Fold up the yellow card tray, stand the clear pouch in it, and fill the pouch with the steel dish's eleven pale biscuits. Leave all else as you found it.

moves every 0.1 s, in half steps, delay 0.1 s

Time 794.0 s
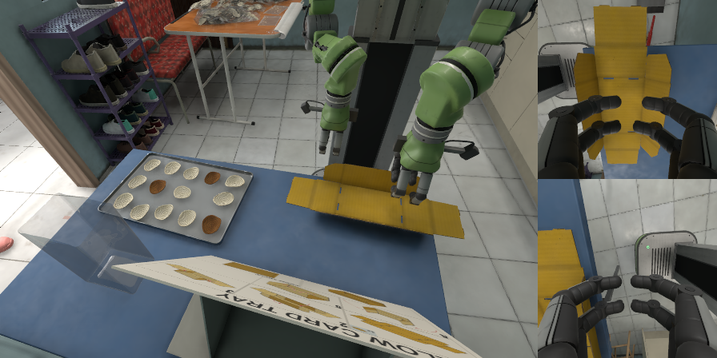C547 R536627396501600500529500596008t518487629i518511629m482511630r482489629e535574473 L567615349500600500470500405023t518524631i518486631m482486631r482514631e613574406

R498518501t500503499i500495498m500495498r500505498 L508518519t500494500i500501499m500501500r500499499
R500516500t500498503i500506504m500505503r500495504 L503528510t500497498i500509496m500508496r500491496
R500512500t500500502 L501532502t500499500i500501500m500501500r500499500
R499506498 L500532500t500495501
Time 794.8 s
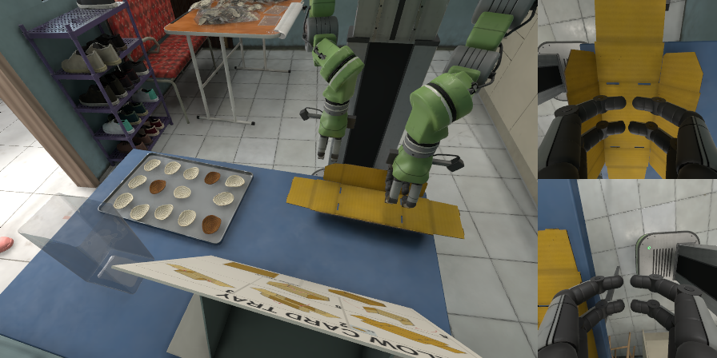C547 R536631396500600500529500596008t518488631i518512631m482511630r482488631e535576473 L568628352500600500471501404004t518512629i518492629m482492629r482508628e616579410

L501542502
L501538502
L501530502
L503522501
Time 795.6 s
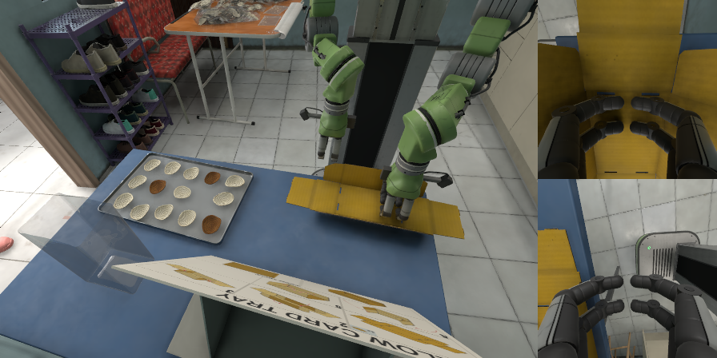C547 R536631396500600500529500596008t518488631i518512631m482511630r482488631e535576473 L568639352500600499471499404008t518512630i518488630m482488630r482511630e617583411

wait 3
Li500500502
R501500497 Lt500501502m500499502r500501502
R500500496
hold
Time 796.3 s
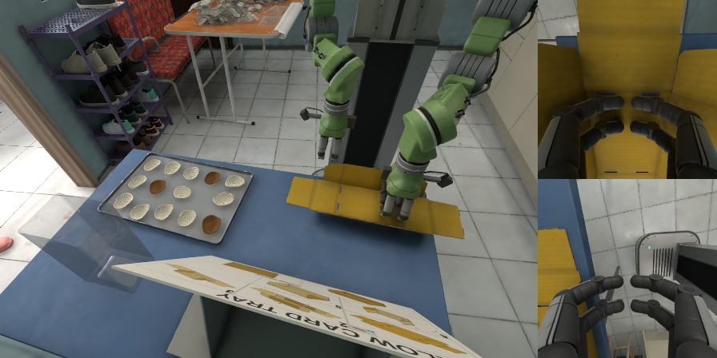C547 R536631396500600500529500596008t518488631i518512631m482511630r482488631e535576473 L568639352500600499471499404008t518512630i518488630m482488630r482512630e617583411

hold
Lr500502501
R498496501t500497500i500503500m500503500r500498500 Lt500504501i500497501m500496501r500505501
R496476497t500492500i500508500m500509500r500492500 L502508504t500511501i500490501m500489501r500512501
R494456492t500489501i500511500m500511500r500489500 L504502503t500519502i500482501m500481501r500519501
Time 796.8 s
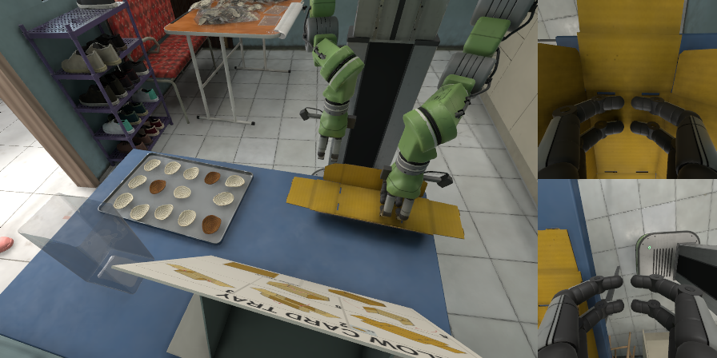C547 R536631396500600500529500596011t518486631i518513631m482513630r482487631e535576472 L568639352500600499471499404009t518513630i518488630m482488630r482513630e617583411

R492448484 L504492503t500524501i500474501m500475501r500526500
R493452479t500496500 L503476501t500527505i500470506m500471506r500530505
R496462466504500500500 L501448502t501523511i500479513m500477513r500521513
R496474454506500499500t500500499 L501428502t500509513i500493512m500492512r500504512
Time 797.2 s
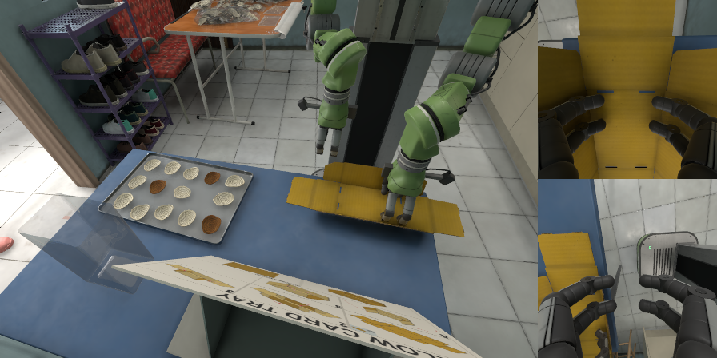C547 R534621392501600500529500596030t518477631i518523631m482523630r482477631e535573469 L568636352500600500471500404068t518542635i518458635m482458635r482543635e617583411

R497486447506500499500 L502432504t500498508m500502507r500497508
R500492445506500499500 L502448504i500505503m500506503r500494503
R502496444506500499500 L504458507t500496500m500504501
R500496445504500498500 L506460511t500498500
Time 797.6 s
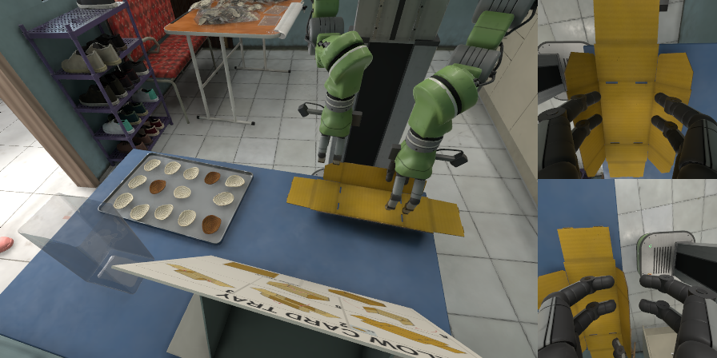C547 R534618380502600505529494595030t518477630i518523631m482523630r482477631e535571455 L569623352500600500471500404073t519545645i518456645m482455645r482544645e616578410

R500496445504500498500 L509466520
R500496445504500498500 L511474528
R500498445505500497500 L514484535
R500498445506500499500 L515492537
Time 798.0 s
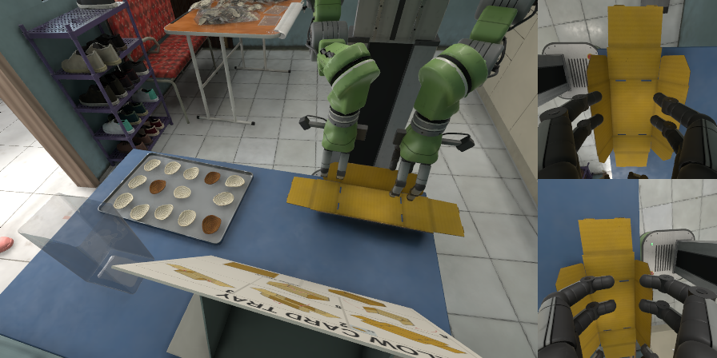C547 R534618369503599510529490595030t518477630i518523631m482523630r482477631e535569440 L570617356500600500471499404071t519543645i518457645m482457645r482543645e618576413

R500498445504500500500 L514502540
R502498444504500498500 L514508538
R500498445504500498500 L512516535
R500496445504500498500 L511524528
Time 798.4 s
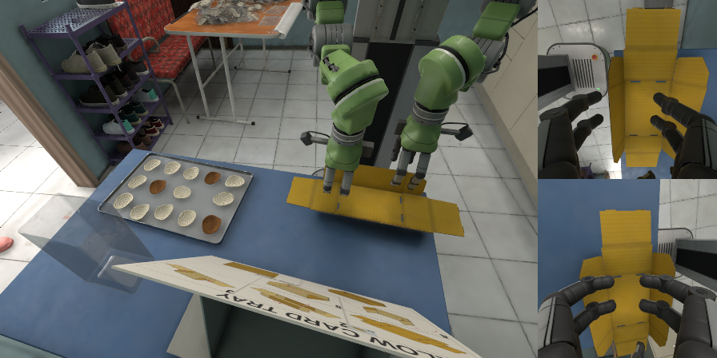C547 R534618357504599515529485595030t518477630i518523631m482523630r482477631e534567426 L573617364500600499471499404070t519543645i518457645m482457645r482543645e622576419

R500498445504500498500 L507534521
R502500444504500498500 L504538512
R504508448507500496500 L502540504
R509516452510500497500 L501540502
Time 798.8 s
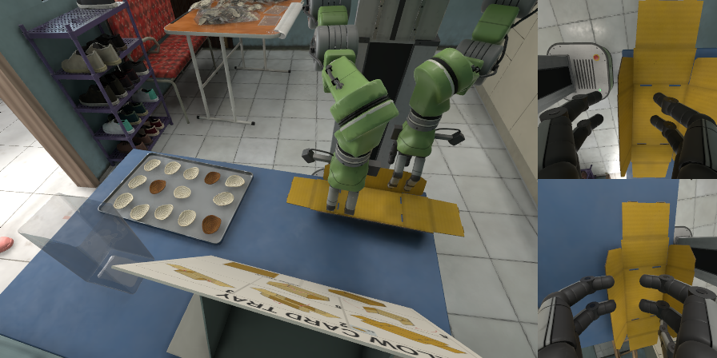C547 R534618345506598519528480594030t518477630i518523631m482523630r482477631e533563412 L575625367500600500471500404070t519543645i518457645m482457645r482543645e625580422

R513530466513500495500 L501540502
R517542482513500495500 L501538502
R513542495510500497500 L501532502
R507538501504500498500 L501526502
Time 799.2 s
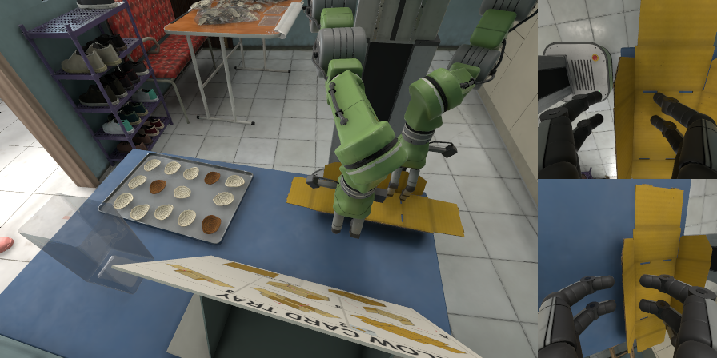C547 R537625339509595530528469591030t518477630i518523631m482523630r482477631e533560398 L575633367500600500471500404070t519543645i518457645m482457645r482543645e626583423

R502534504 L501522502
R500532504500500500500 L499522503
R499522503 L500526504r500501501
R501510502 L503530505
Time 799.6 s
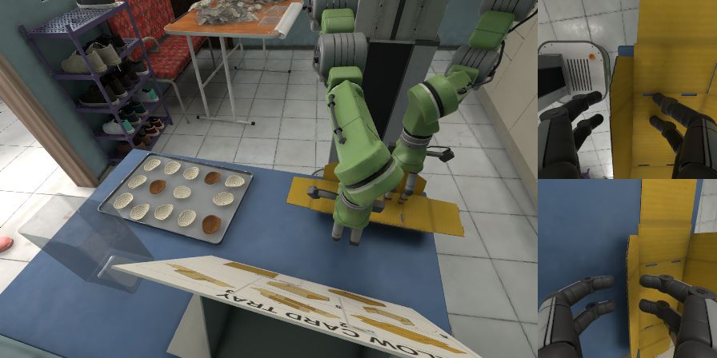C547 R537632339509595531527467590030t518477630i518523631m482523630r482477631e533562396 L574636367499600498471497404069t519542645i518457645m482457645r482541644e627585424

R500504500 Lr500503502
Lt500502501
Lt500503501r500505503
hold
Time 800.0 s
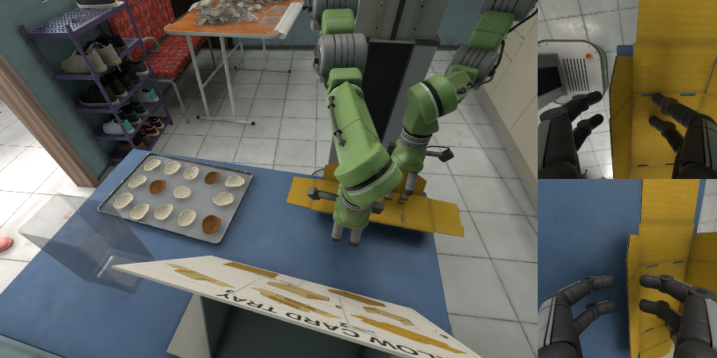C547 R537632339509595531527468591030t518477630i518523631m482523630r482477631e534563396 L574636367498600495471495404068t519541644i518457645m482457645r482540644e627585424

Lt500504501r500506503
hold
Lr500507503
Lt499504502
R496500497 Lt499505502r500508504
hold
R499500498
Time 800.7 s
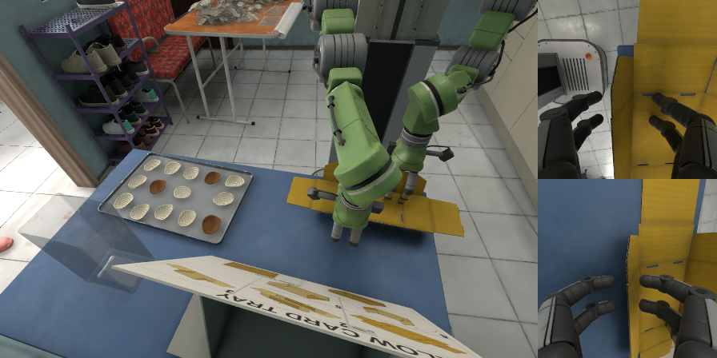C547 R537632339509595531527468591030t518477630i518523631m482523630r482477631e533563396 L574636367498600495471495404069t519542645i518457645m482457645r482541645e628585425

Lr500509503
R502496508497498499500 Lt500505500
R508486523496496500500 Lr500510502
R512478539491496500500
R513472550484498500500 Lr500511502
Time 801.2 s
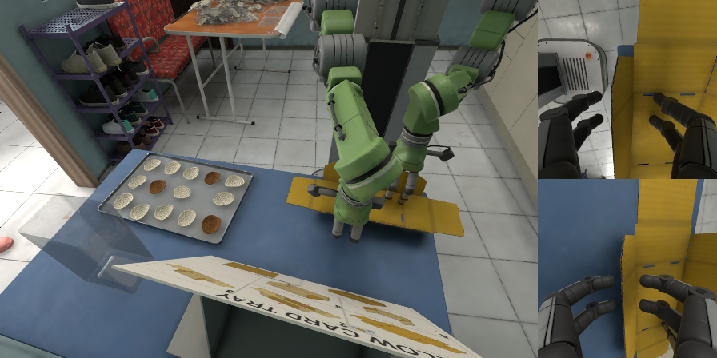C547 R538631341509595529526470592030t518477630i518523631m482523630r482477631e534564400 L574636367497600495471495404072t518545646i518457645m482457645r482541645e628585425

R514478556489500497500 Lt500502500
R515488558503500496500 Lr500512503
R514500552515500494500r500501500 Lt500501500
R512510544521498493500 L501528502t500499500
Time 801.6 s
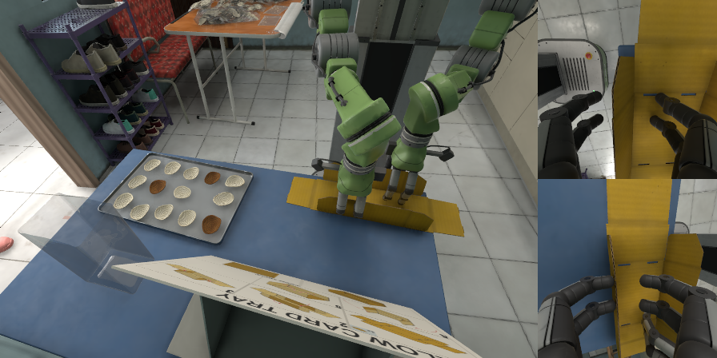C547 R541626353510597522525476594031t518476631i518523631m482523630r482476631e535569415 L574636367497600495471495404073t518546646i518457645m482457645r482542645e628585425

R509516534520498494500t500501500e500482500 Lr500512503e490504490
R506518528e501492506 Lt500499500
R503520519e501502511 Lt500499500
R500522509 Lt500499500r500514503
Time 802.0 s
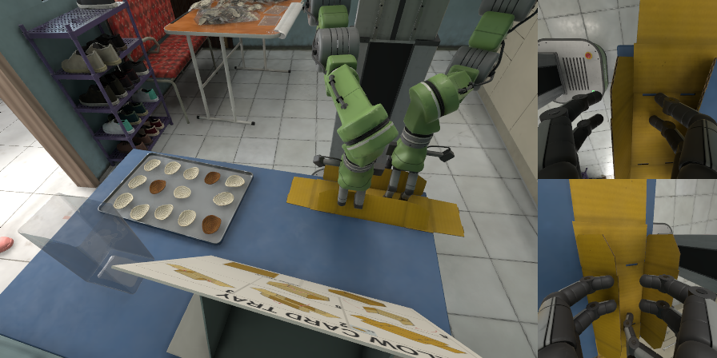C547 R544628361513594533523465591031t518476631i518523631m482523630r482477631e535566417 L574636367497600495471495404072t518545645i518457645m482457645r482541645e628586425

R500520504t500502500 Lt500498500r500515502
R499516503t500501501r500499501
Rt500500502r500498502 Lt500497500r500516502
Rr500497502
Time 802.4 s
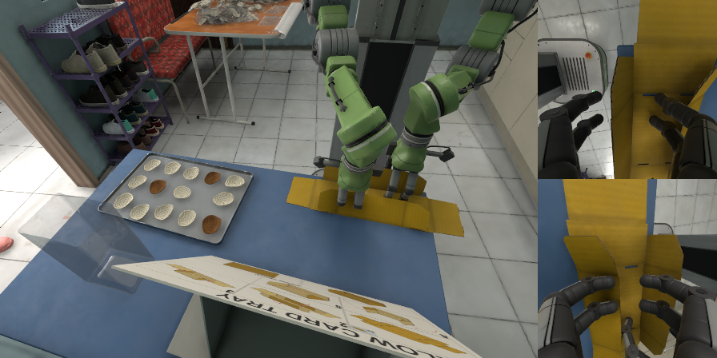C547 R544630362512594532523466591029t518478629i518523631m482523630r482479629e535567418 L574636367497600495471495404072t518545645i518457645m482457645r482541645e628585425

Rt500499503r500496503 Lr500517502
R498500496500500500500t500498503 Lt500496500
R494476480496500502500t500498504r500495503 Lr500518502
R490464464487500505500
R488466452477500512500t500498502r500499500 Lt500496500r500518502
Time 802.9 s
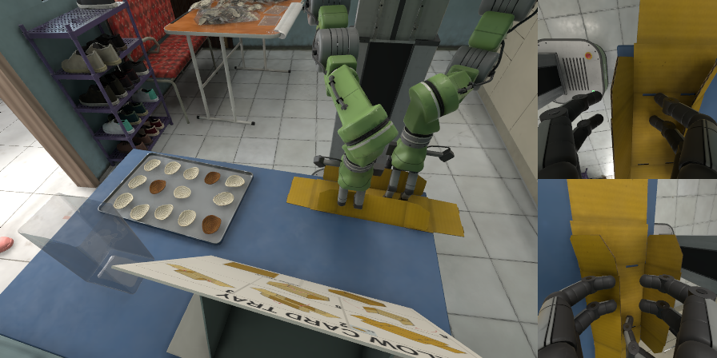C547 R543628360511594531523467591030t518478631i518523631m482523630r482476631e535566417 L574636367497600495471495404072t518544645i518457645m482457645r482541645e628586425

R484476445474502514500r500501499 Lr500519502
R481478431472502511500r500502499 Lt500495500
R468482424472500508500t500501498 L501510506511498494500r500519502
R449488425474500507500 L499474512511496494500r500520502
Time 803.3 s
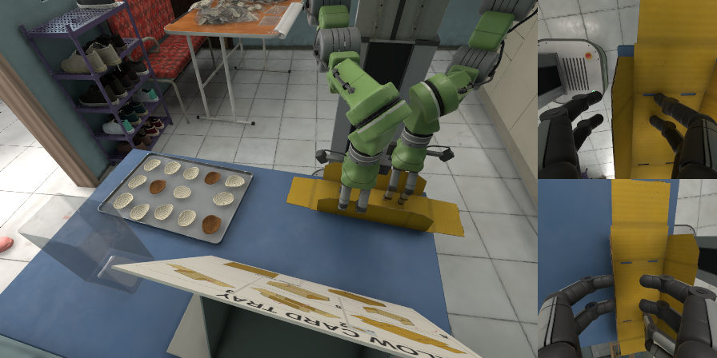C547 R541623350504599516526483595031t518476633i518523631m482523630r482476631e536567416 L574636367497600495471495404071t518544645i518457645m482457645r482541645e628586425

R428494432480500504500 L498440508508496494500t500499500
R413500440 L496412505t500503500r500496500
R427502462 L497414504504498498500r500486499
R462500484 L496430502r500485499
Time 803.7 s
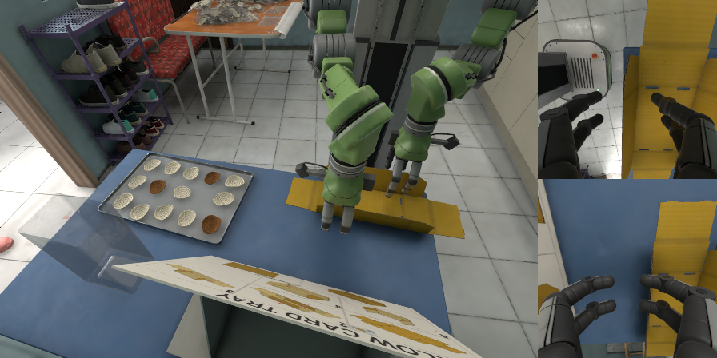C547 R527621333501600501526499596030t518477631i518523631m482523630r482477631e532566409 L574625368500600499473499404068t518540645i518457645m482457645r482559647e626582423

L497456499r500490499
Re500504500 L500480500e494476494
L501496502r500498499
hold
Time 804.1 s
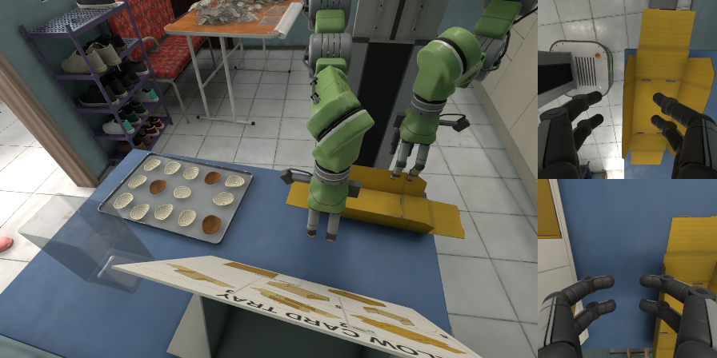C547 R522621331501600500526500597030t518477631i518523631m482523630r482477631e530566407 L574615368500600500474500403070t518543645i518457645m482457645r482544646e625576421

hold
hold
hold
R502498504
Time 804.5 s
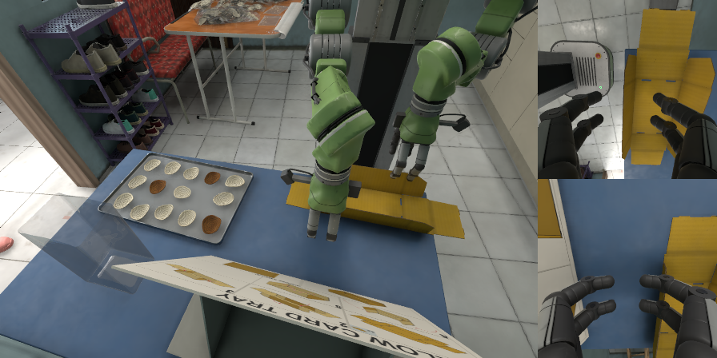C547 R522621331501600500526500597030t518477631i518523631m482523630r482477631e530566407 L574615368500600500474500403070t518543645i518457645m482457645r482543645e625575422

hold
hold
hold
R493502504t500505500i500494500m500495500r500506500 L496500488t500495494i500506493m500506493r500494493
R486506503t500511500i500489500m500489500r500511500 L494500476t500491489i500511485m500512485r500489485
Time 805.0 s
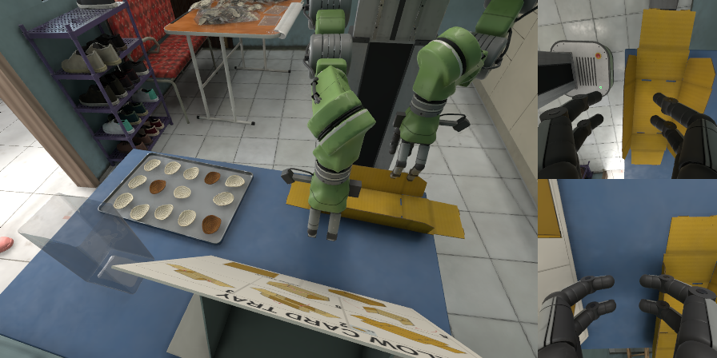C547 R522621331501600500526500597030t518477631i518523631m482523630r482477631e530566408 L574615368500600500474500403070t518543645i518457645m482457645r482543645e625575422

R483508502500502500500t500504498i500494497m500494498r500506497 L491500471500502500500t500489487i500511487m500511487r500489487
R483508502t500498500i500499500m500499500r500502500 L490498469t500491491i500510492m500510492r500490492
R486512503500502500500t500501500i500497500m500497500r500504500 L490498469i500510498m500510498r500490498
R491516505t500502500 L491498471i500511499m500511499r500488499
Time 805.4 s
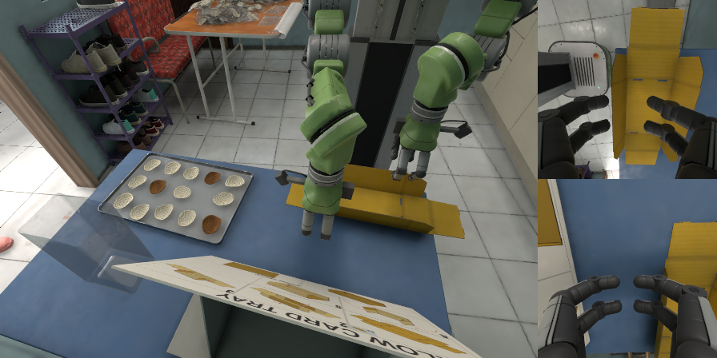C547 R519623331501600500527500596017t518483630i518516629m482516629r482484629e529566408 L572615362500600500473500404044t518530632i518470631m482470631r482530631e621575417

R496516505t500505500 L492500472t500497499i500512500m500512500r500488500
R497516504t500503499i500496498m500496498r500505498 L492500472498502501500t500494500i500511500m500511500r500489500
R499518503t500508495i500488493m500488493r500513492 L491502471t500490500i500505500m500505500r500495500
R499518503t500500499i500499500m500499500r500501500 L492506472t500489500i500504500m500504500r500496500
